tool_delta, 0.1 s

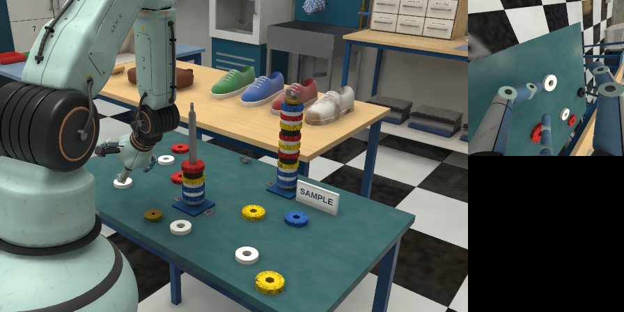R -277 532 1077, -47 75 47, 10 -48 87, 94, tips 0 -15 147, 71 41 147, -58 34 146. Base. Camera 612, 1 41 91, 100 -2 0

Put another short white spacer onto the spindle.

R506517545496496508501t500500500i500499500m500500500 B500500500
